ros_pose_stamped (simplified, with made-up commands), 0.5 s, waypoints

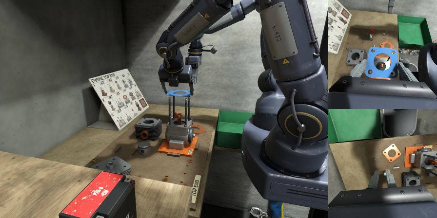R 410 -292 1051, 0 0 -100, 0 100 0, 21. L 427 -36 1054, 0 -61 -79, -100 0 0, 91. Base. Camera 242 742 1242, 29 -91 -31, -95 -30 -1
right_pose: {position: {x: 0.4098, y: -0.2915, z: 1.0508}, orientation: {x: 0.002, y: -1.000, z: -0.001, w: 0.000}}
right_gripper: {position: 0.0207}
left_pose: {position: {x: 0.4273, y: -0.0359, z: 1.0543}, orientation: {x: 0.670, y: -0.668, z: 0.231, w: 0.229}}
left_gripper: {position: 0.0914}
base: {forward: 0.0000, left: 0.0000, turn_left: 0.000}

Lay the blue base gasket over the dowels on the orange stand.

right_pose: {position: {x: 0.4099, y: -0.2916, z: 1.0507}, orientation: {x: 0.001, y: -1.000, z: -0.001, w: 0.000}}
left_pose: {position: {x: 0.4277, y: -0.0363, z: 0.9852}, orientation: {x: 0.670, y: -0.668, z: 0.231, w: 0.229}}
left_gripper: {position: 0.0887}
base: {forward: 0.0002, left: 0.0000, turn_left: 0.000}
